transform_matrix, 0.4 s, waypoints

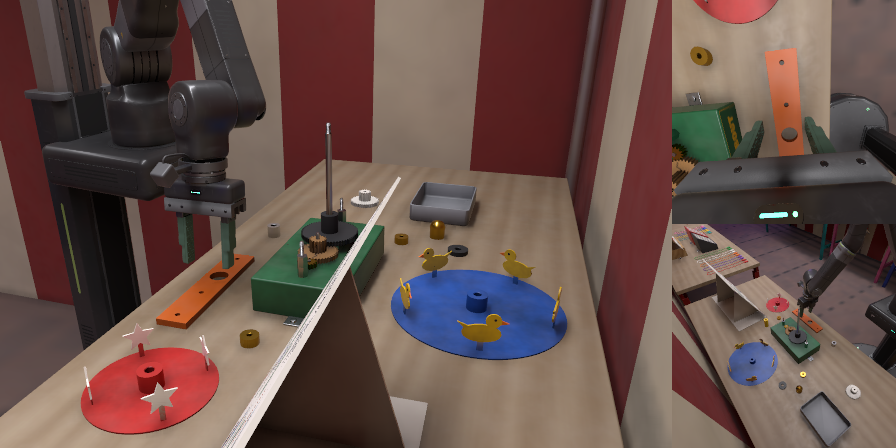R 448 -302 61, 2 -9 -100, -99 -13 0, 57. Base. Camera 959 -911 426, -40 83 -38, 90 43 -1
matrix: 0.128 -0.992 0.016 0.448 -0.987 -0.129 -0.093 -0.302 0.094 -0.003 -0.996 0.061; gripper: 0.057
base: 0.000 0.000 0.000

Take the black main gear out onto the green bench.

matrix: 0.152 -0.984 0.096 0.496 -0.842 -0.180 -0.509 -0.164 0.518 -0.004 -0.855 0.131; gripper: 0.050
